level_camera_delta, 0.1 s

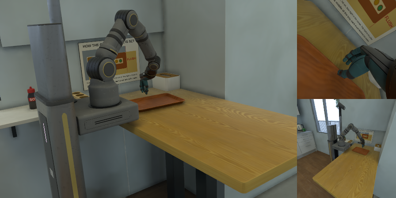R -48 412 1678, -3 100 6, -45 -7 89, 27, tips 13 19 105, 18 59 105, 4 59 105. Base. Camera 414, -2 26 96, 100 6 0

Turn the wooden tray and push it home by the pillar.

R500521500500500500501t500500500i500500500m500500500 B500500500
